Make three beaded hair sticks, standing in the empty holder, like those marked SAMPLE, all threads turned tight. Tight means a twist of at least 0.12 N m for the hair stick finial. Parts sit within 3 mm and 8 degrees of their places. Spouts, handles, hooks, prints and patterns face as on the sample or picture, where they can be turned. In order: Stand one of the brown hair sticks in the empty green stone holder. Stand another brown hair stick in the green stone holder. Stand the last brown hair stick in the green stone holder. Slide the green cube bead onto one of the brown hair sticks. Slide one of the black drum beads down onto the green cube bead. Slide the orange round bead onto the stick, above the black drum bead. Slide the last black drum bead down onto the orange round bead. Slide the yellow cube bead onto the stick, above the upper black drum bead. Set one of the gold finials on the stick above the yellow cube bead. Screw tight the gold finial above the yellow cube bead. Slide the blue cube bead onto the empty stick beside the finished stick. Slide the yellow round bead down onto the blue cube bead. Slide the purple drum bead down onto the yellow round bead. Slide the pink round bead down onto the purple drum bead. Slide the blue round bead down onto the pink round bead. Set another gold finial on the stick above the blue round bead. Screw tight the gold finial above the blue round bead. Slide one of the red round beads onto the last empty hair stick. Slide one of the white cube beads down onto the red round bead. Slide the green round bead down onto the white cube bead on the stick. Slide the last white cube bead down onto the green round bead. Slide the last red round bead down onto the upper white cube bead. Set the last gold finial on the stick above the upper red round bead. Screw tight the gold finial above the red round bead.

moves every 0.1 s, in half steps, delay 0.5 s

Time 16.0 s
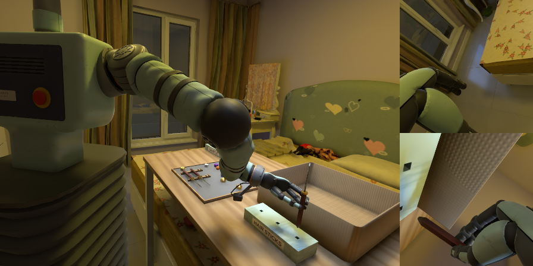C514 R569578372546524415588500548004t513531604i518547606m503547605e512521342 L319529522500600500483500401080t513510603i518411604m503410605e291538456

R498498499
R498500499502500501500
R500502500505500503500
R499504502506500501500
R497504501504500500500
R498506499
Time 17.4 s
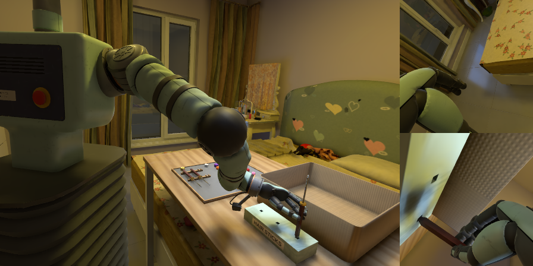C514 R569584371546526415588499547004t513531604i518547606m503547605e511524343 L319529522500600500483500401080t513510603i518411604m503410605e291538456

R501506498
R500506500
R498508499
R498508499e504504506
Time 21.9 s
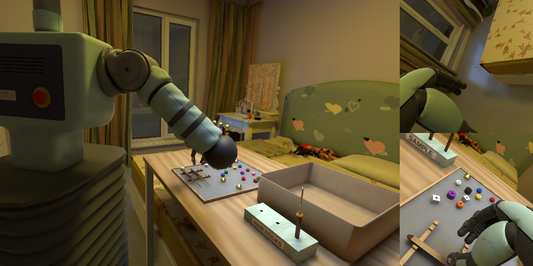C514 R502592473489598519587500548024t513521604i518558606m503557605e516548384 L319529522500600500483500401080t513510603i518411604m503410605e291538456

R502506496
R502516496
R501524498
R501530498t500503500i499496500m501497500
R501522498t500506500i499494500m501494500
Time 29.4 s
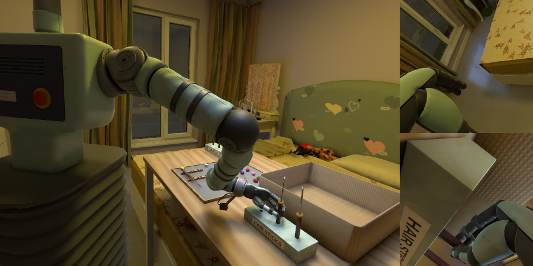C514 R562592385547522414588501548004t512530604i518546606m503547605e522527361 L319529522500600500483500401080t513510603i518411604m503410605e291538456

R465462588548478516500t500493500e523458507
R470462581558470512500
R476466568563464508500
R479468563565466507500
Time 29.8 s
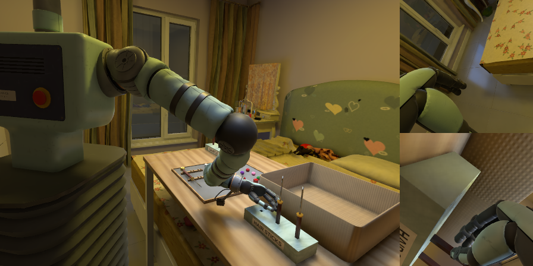C514 R559590391547523415588500548006t512529605i518547606m503548605e521530362 L319529522500600500483500401080t513510603i518411604m503410605e291538456

R478470565568474510500e517436501
R478472569566490525500e513450506
R479474572555502542500e512452508
R481476568545508555500e513444515
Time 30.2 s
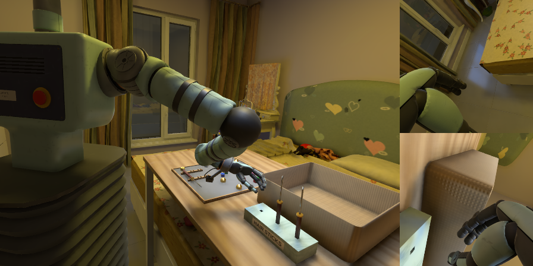C514 R552585410555552434580490559022t512522605i518557606m503557605e524524363 L319529523500600500483500401080t513510603i518411604m503410605e291538456

R477478567534510563500
R468482571530506567500
R460484576532502564500
R440494580531498548500
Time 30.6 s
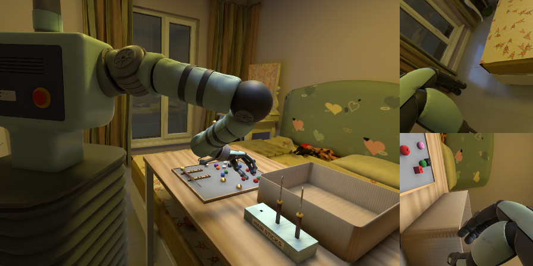C514 R547579427556580478572466561023t512522604i518557606m503557605e528510363 L319529522500600500483500401080t513510603i518411604m503410605e291538456

R422504580525498527500
R408518569515498511500
R396530555
R390540541
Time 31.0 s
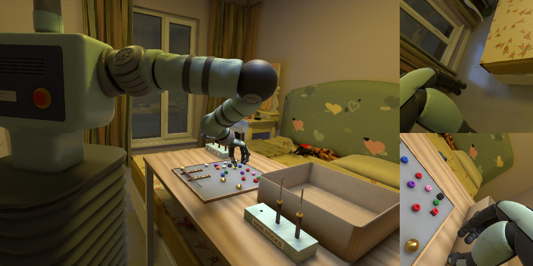C514 R540576444513599502586487549023t512522604i518557606m503558605e530500367 L319529523500600500483500401080t513510603i518411604m503410605e291538456

R390548527
R399552512e452602537
R415552502e453578524
R445542498
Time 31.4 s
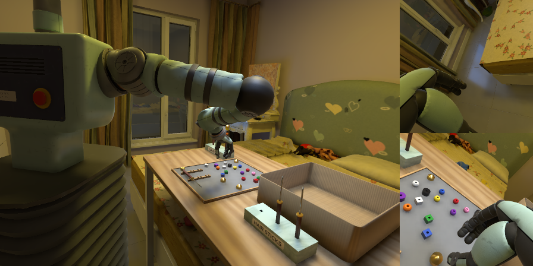C514 R524577461490598520588500548023t512522604i518557606m503558605e531512374 L319529522500600500483500401080t513510603i518411604m503410605e291538456

R472528498
R490514498
hold
hold
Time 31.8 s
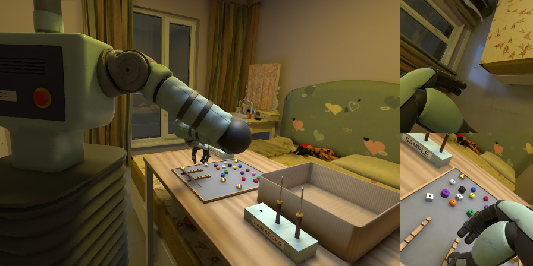C514 R501588468490597520588499548023t512522604i518557606m503558605e523539384 L319529523500600500483500401080t513510603i518411604m503410605e291538456

hold
R501504498499500502500
R501516498
R501526498
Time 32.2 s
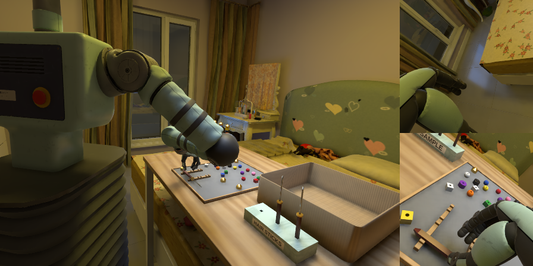C514 R492595468490597520587499548023t512522604i518557606m503558605e517546386 L319529522500600500483500401080t513510603i518411604m503410605e291538456

R500530496t500504500i500496500m500497500
R499524497t500506500i500494500m500495500
R501512498i500494500m500495500
R501504498t500505500i500493500m500495500
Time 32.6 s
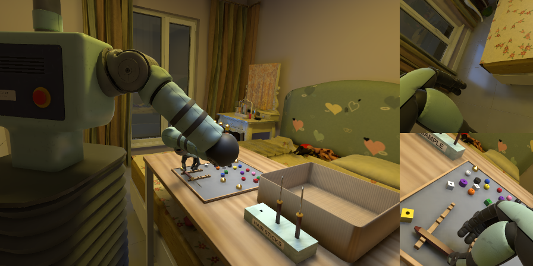C514 R493597468489597520587500549023t512522604i518557606m503558605e517546386 L319529522500600500483500401080t513510603i518411604m503410605e291538456

Rt500504500i500493500m500495500
Rt500504500i500493500m500494500
Rt500505500i500493499m500494500
R501494498t501500500i500498499m500494500
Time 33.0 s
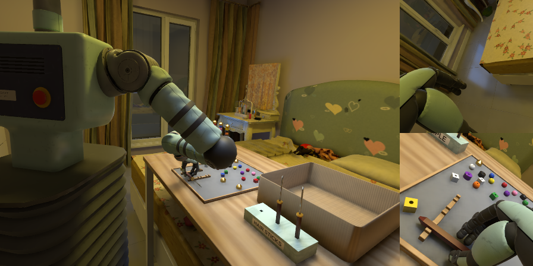C514 R492603468489597519587500549016t512525605i518553606m503554605e516548385 L319529523500600500483500401080t513510603i518411604m503410605e291538456

R499482497t501503499i499494498m500499499
R501468498t501508497i499492497m500498498e512488503
R513452495498500499500t501513495i499491497m501497497
R530442492495498497500t501514495
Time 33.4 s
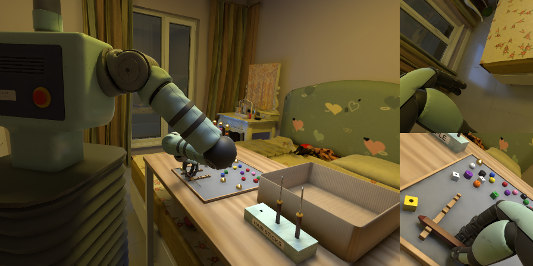C514 R493603468489597520587500548006t512529605i518547607m503548606e516548385 L319529523500600500483500401080t513510603i518411604m503410605e291538456

R561438487481498493500t501513496i499491497
R589438480466500493500t501511496e550422511
R602442471452500499500e553402519
R607446462440502505500e546396524
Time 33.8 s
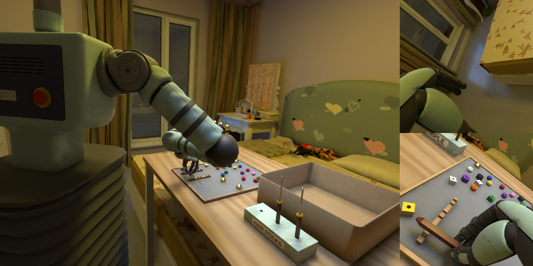C514 R493598468489597519587500548004t513529605i518545606m503547605e517547385 L319529523500600500483500401080t513510603i518411604m503410605e291538456

R606448455432506508500
R603450447428510508500
R594454436430512498500
R588456427434508484500
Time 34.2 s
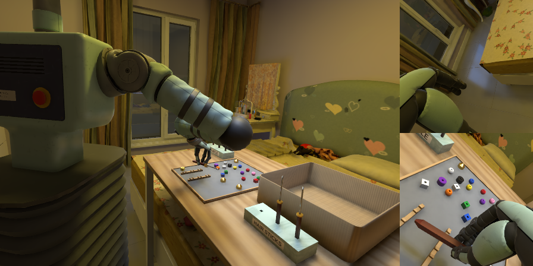C514 R508586464492600501587507549004t512530604i517545606m504547605e525535386 L319529522500600500483500401080t513510603i518411604m503410605e291538456

R579462413443496466500
R568468404452484451500
R555478393459472445500e501466474
R541488385463466447500e499472464
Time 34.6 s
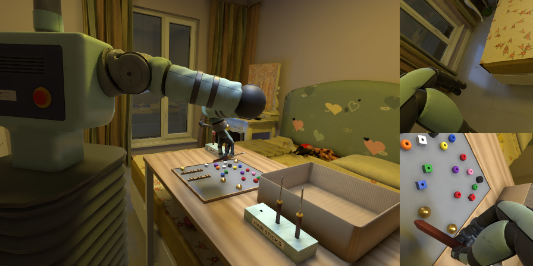C514 R531575452485587453588533534004t512530604i517545606m504547605e533514392 L319529523500600500483500401080t513510603i518411604m503410605e291538456

R528506380463468456500e497490463
R517526384463474465500
R507548406470482475500
R500564436478492485500
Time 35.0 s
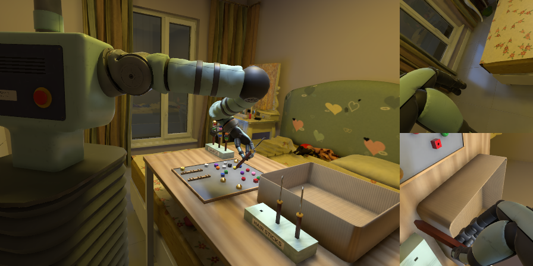C514 R547567431510563423594519528004t512530604i517545606m504547605e535502394 L319529523500600500483500401080t513510603i518411604m503410605e291538456

R497558463486498491500t503512497
R498540486
R497518496
hold
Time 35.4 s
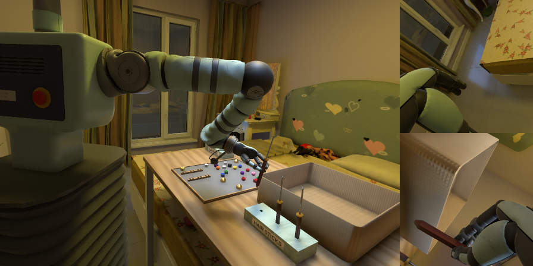C514 R554570406543532416589501546004t512530604i517545606m504547605e534499386 L319529522500600500483500401080t513510603i518411604m503410605e291538456

hold
R499496497
hold
hold
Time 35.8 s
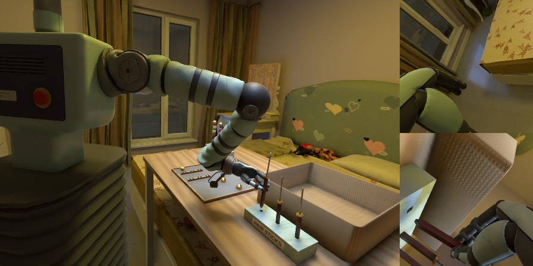C514 R554581400546522414588500548004t513530605i517545606m504547605e533512383 L319529523500600500483500401080t513510603i518411604m503410605e291539456

hold
R499498497503500499500
R499500497504500497500
R501500498504500495500
R501500498504500495500
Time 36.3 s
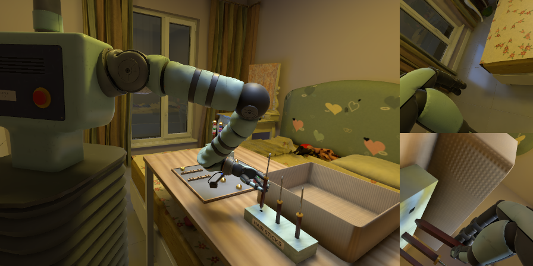C514 R554581400546523414588500548004t513530605i517545606m504547605e533513383 L319529522500600500483500401080t513510603i518411604m503410605e291538456

R501500498504500495500
R501500498504500495500
R498500499
R498502499502500496500
R501502498
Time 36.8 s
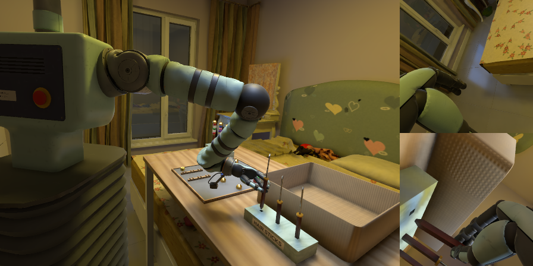C514 R554581400547524415588497548004t513530605i517545606m504547605e533513383 L319529522500600500483500401080t513510603i518411604m503410605e291538456

R499504497
R498506499
R498508499
R499508497
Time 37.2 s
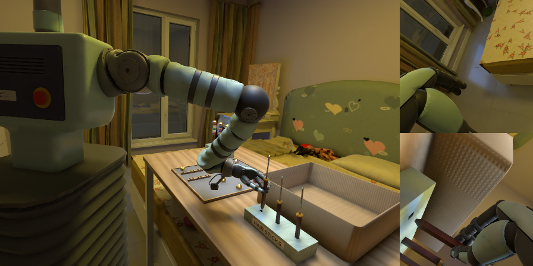C514 R554582400548525416588494548004t513530605i517545606m504547605e533514383 L319529522500600500483500401080t513510603i518411604m503410605e291538456

R499508497
R500508500
R500508500
R499508497
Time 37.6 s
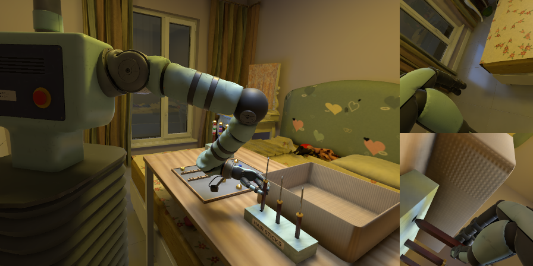C514 R554583400548524416588492547004t513530605i517545606m504547605e532516383 L319529522500600500483500401080t513510603i518411604m503410605e291538456

R499508497
R498508499
R498508499
R499508497t501512496m499497499
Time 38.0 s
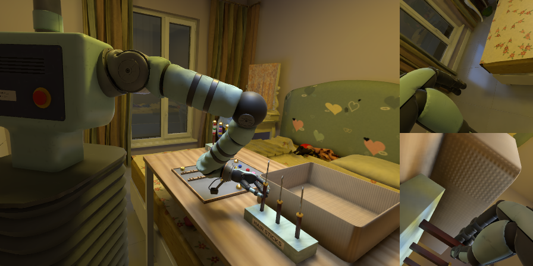C514 R554586400548524416588492547004t513530605i517545606m504547605e532518383 L319529522500600500483500401080t513510603i518411604m503410605e291538456

R499508497
R499508497
R500508500
R500506500
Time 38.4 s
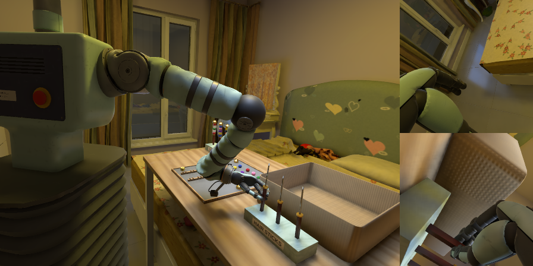C514 R554588400548524416588492547004t513530605i517545606m504547605e531520383 L319529522500600500483500401080t513510603i518411604m503410605e291538456

R499504497
R499502497
hold
hold
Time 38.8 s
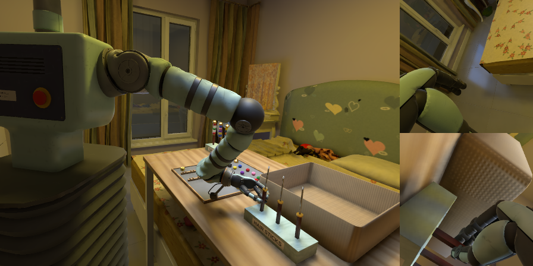C514 R554591400548524416588492548004t512530605i517545606m503547605e530522384 L319529523500600500483500401080t513510603i518411604m503410605e291538456

Rt502509497i500493498m500498499
Rt501503499i500498499m500499500
Rt500499500i500501500m500501500
Rt500499500i500502500m500501500
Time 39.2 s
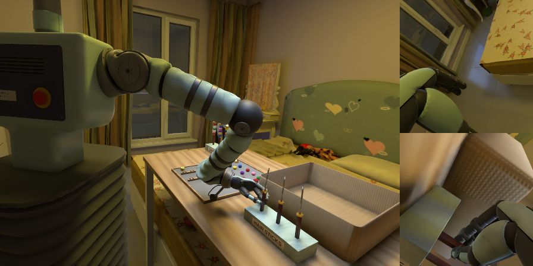C514 R554592400548524416588492547004t512530605i517545606m503547605e530523384 L319529523500600500483500401080t513510603i518411604m503410605e291538456

Rt500499500i500504500m500503500
Rt500499500i500504500m500503500
Rt500495500i500509500m500506500
Rt501493499i500511498m500506500
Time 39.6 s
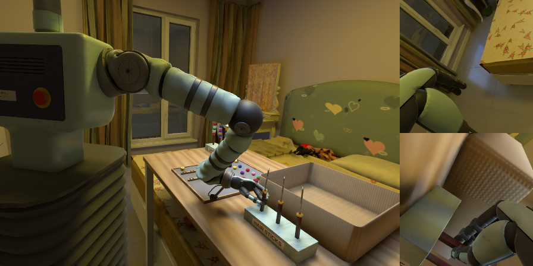C514 R554592400548525416588492548004t512529605i518545606m503548606e530523384 L319529523500600500483500401080t513510603i518411604m503410605e291538456

Rt501496499i500513499m501504500
Rt501500500i500505499
R497496501
R493494510
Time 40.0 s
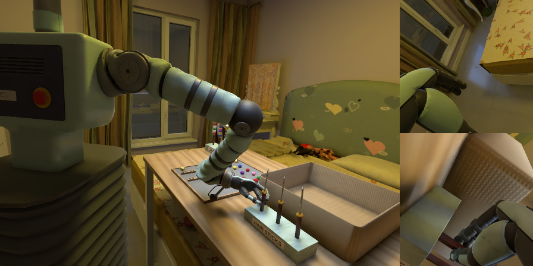C514 R554592400548525416588492548008t511527605i517545606m503550606e530523384 L319529523500600500483500401080t513510603i518411604m503410605e291538456

R484490524t500498500i500501500m500503500e498508513
R471486546508500502500t500496500i500503500m500504500e509486555
R466480563516502503500m500504500e516462592
R466472572535510510500e516446574
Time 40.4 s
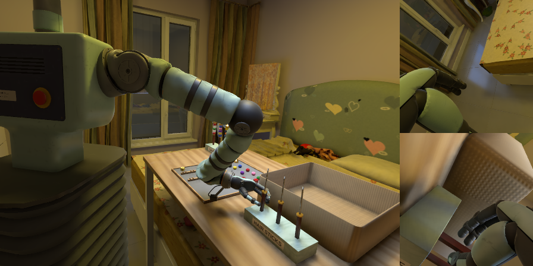C514 R554592400548525416588492547022t512522604i517558606m503555606e530523384 L319529522500600500483500401080t513510603i518411604m503410605e291538456

R465470579558514518500e511448532
R467474575566516525500e512448499
R475478568569514526500e509452486
R480484566571512527500e508454475
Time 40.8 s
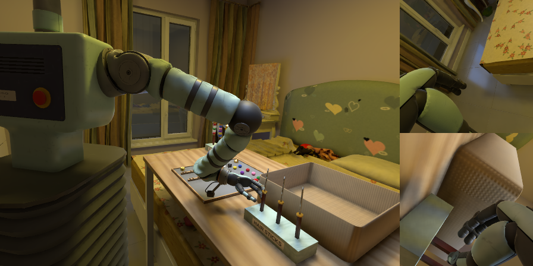C514 R550591406548527417588492548023t512521605i517557605m504557606e531523389 L319529522500600500483500401080t513510603i518411604m503410605e291538456

R484488566570510529500
R488492572568508530500
R488494581565508531500
R489500594554508526500
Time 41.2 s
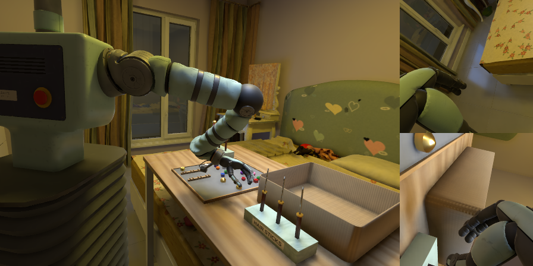C514 R543587423536561429593487535027t512519605i517559605m504560606e534512398 L319529523500600500483500401080t513510603i518411604m503410605e291538456

R491506608541508517500
R493512618524508509500
R496520620510508502500
R498528607503506499500
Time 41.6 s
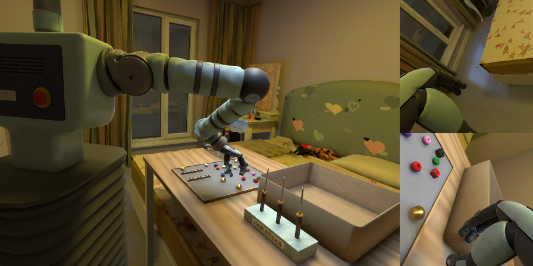C514 R538586440515594470597492522028t512519605i517559605m504560606e535502393 L319529522500600500483500401080t513510603i518411604m503410605e291538456

R499534590501504498500
R499532559501504498500
R499526526
R499514506
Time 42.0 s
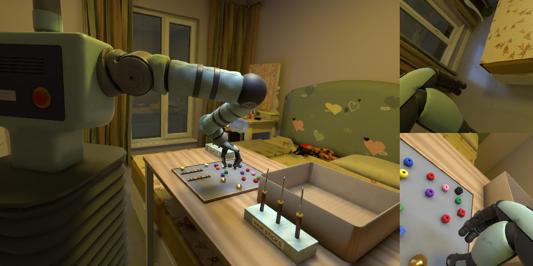C514 R536587464500600499599500514028t512519605i517559605m504560606e534509398 L319529522500600500483500401080t513510603i518411604m503410605e291538456

hold
hold
hold
R500508500
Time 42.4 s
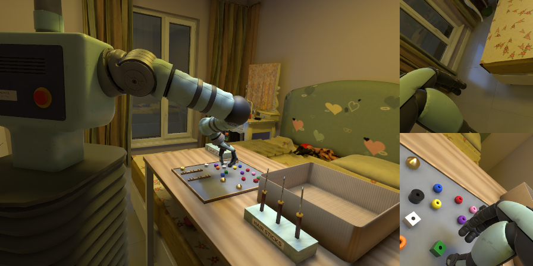C514 R536594484500600500599500510028t512519605i517559605m504560606e528524413 L319529523500600500483500401080t513510603i518411604m503410605e291538456

R503518499499498502500e497504507
R503526499
R501530498t500505500i500497500m500497500
R499524497t500507500i500495500m500494500
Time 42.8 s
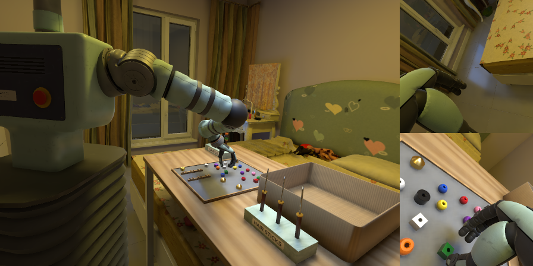C514 R536597485500600500600500510028t512519605i517559605m504560606e527526414 L319529522500600500483500401080t513510603i518411604m503410605e291538456

R499514497t500507500
Rt500506500i500495500m500494500
Rt500506500i500495500m500494500
Rt500506500i500495500m500494500
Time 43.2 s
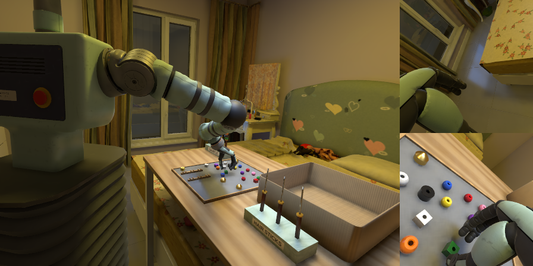C514 R536601486500600500599500511028t512519605i517559605m504560606e526527416 L319529523500600500483500401080t513510603i518411604m503410605e291538456

Rt500503499i500499500m500499499
Rt501508497i500497498m500498498
Rt501512496i500494498m500497498e493520492
R500500500t501513496i500493498e484540483
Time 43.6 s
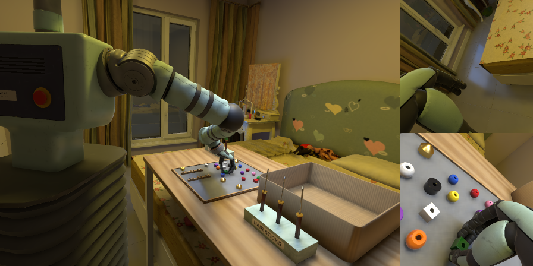C514 R536605486500600500599501511016t512526605i517554605m504554606e525529416 L319529522500600500483500401080t513510603i518411604m503410605e291538456

Ri500493498m500496498e479548479
Re476550480
Re475548484
hold
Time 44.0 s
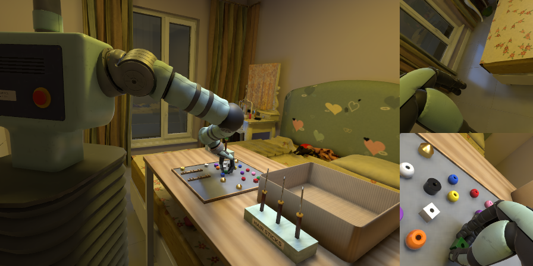C514 R536605486500600500599500511013t513526605i517552606m503552606e525529416 L319529523500600500483500401080t513510603i518411604m503410605e291538456

hold
Re495506497
hold
hold
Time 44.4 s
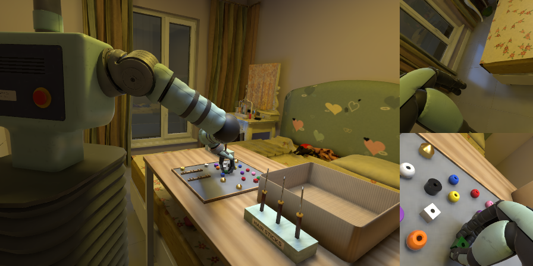C514 R536605486499600500599501511011t513528605i518552605m503552605e521539412 L319529522500600500483500401080t513510603i518411604m503410605e291539456

R500482496
R500464496
R503438495
R507416490
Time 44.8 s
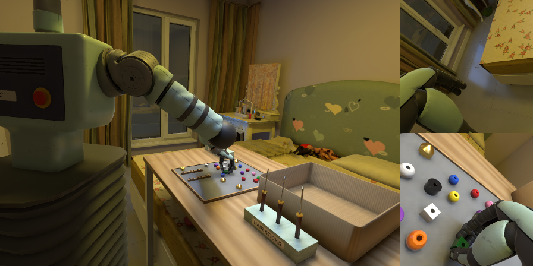C514 R536605486500600500599500511011t513528605i518552605m503552605e519542410 L319529523500600500483500401080t513510603i518411604m503410605e291538456

R517398477
R529388463
R538392447500502500500e541428451
R547398434
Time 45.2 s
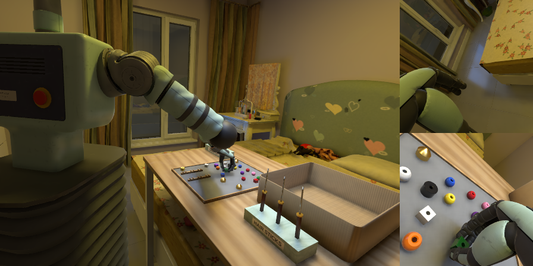C514 R536601485500600500599500511011t513528605i518552605m503552605e520541410 L319529523500600500483500401080t513510603i518411604m503410605e291538456

R551410420
R554420410
R553430403e505420405
R548440399498498499500e489460402
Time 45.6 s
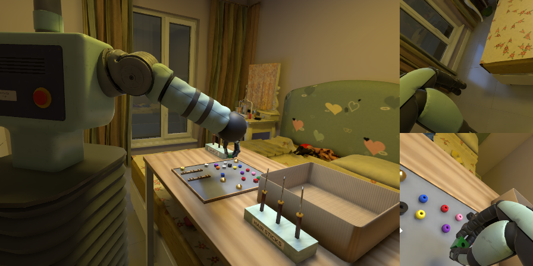C514 R540580481500600500599500511011t513528605i518552605m503552605e526532403 L319529523500600500483500401080t513510603i518411604m503410605e291538456

R544450393500494500500e474502392
R545458386500488500500e459534390
R544466379498482499500e447548393
R539474375498476499500
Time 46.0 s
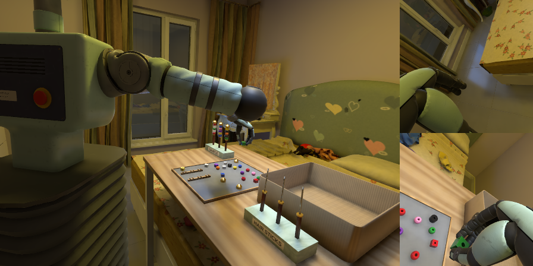C514 R551561464500600501599500510011t513528605i518552605m503552605e533512386 L319529523500600500483500401080t513510603i518411604m503410605e291538456

R534482372498472499500
R528488371498470499500
R521494371499468497500
R515500370499468497500e424530442
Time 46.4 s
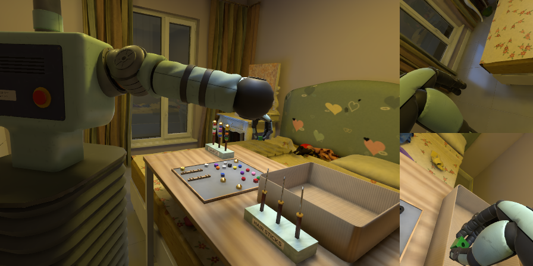C514 R561549441499600501599500516011t513528605i518552605m503552605e528511363 L319529522500600500483500401080t513510603i518411604m503410605e292539456

R511508370498470499500e428530455
R506514375498472499500e437524466
R499520385500478500500e444520473
R494522400497484501500
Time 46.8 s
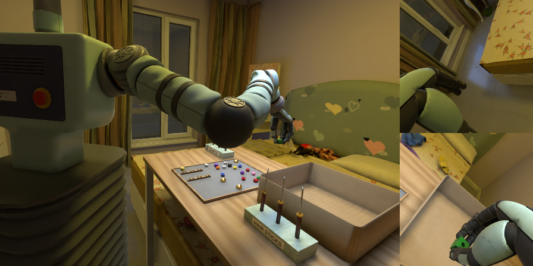C514 R568545414499600501593500536011t513528605i518552605m503552605e512521342 L319529522500600500483500401080t513510603i518411604m503410605e292539456

R495520431497492501500
R495516460
R497508483
hold
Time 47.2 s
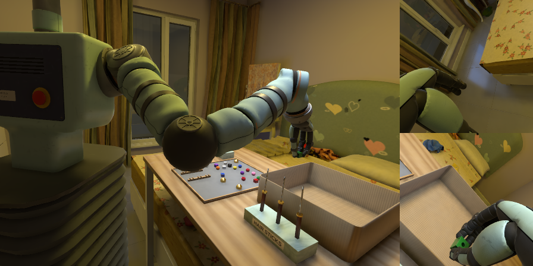C514 R570547386500600501582499557011t513528605i518552605m503552605e496528331 L319529522500600500483500401080t513510603i518411604m503410605e292539456

R500498500
hold
R499498502
R495504506500496500500
